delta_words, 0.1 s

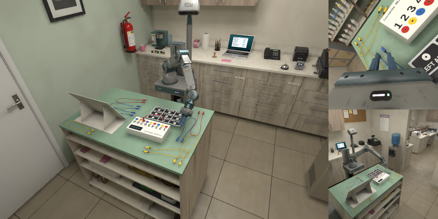R 67 896 1060, -44 71 -55, -38 40 83, 22. Base. Camera 996, -3 58 81, 100 6 0

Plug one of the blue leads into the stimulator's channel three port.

R right 8 down 18 near 17 tipaway 3 ccw 12 tipleft 8 B500500500
